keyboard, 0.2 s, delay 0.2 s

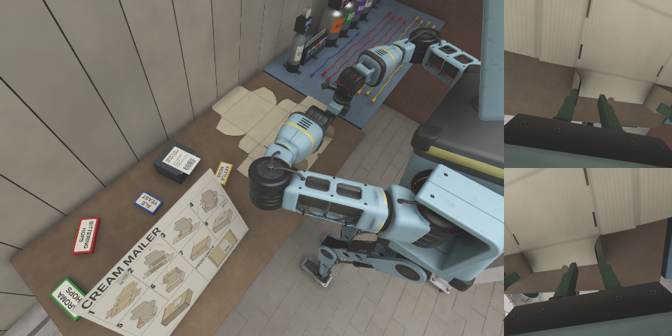R 373 770 689, -9 99 -12, 61 15 78, 38. L 258 770 542, 9 99 11, 61 -14 78, 38. Base. Camera 858, 6 86 51, 100 -7 0

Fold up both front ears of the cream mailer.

R> a6 f19 s8 k3 j2 x8 L> d6 f19 w8 i3 l3 x8
